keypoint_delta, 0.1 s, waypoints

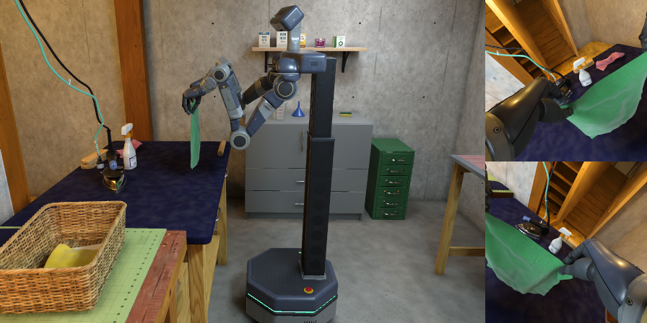R -238 323 1919, -18 97 -18, -97 -20 -16, 0, tips 15 44 125, 22 54 127, 4 51 127, -12 47 122, -28 49 109. L -234 323 1690, -17 96 23, 97 20 -11, 0, tips 16 -40 125, 22 -51 126, 5 -48 126, -12 -47 122, -27 -49 110. Base. Camera 1511, 0 32 95, 100 0 0

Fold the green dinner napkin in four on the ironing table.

R502500496504501501496499499t502519494i499488496m500495497r500501500 L502500496500500500500500500t500484494i498510496m500506497r500500500l500499500 B500500500
